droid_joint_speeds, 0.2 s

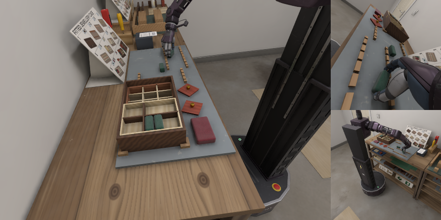R joints 44 76 -95 60 163 -47 -115, 347 -472 897, 0 0 -100, 62 79 0, 59, tips 13 3 105, 20 75 106, 5 74 106, -8 34 55, -18 33 50. Torso joints 828. Base. Camera 600 443 1319, -15 -72 -68, -96 27 -7

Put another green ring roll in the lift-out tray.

[-0.11, 0.22, 0.37, 0.31, -0.38, 0.01, 0.32, 0.27, 0.000, -0.025, 0.000, 0.000, -0.013, 0.000, 0.000, 0.019, 0.000, 0.000, 0.000, 0.000, 0.000, 0.000, 0.000, -0.003, 0.000, 0.000, 0.00]
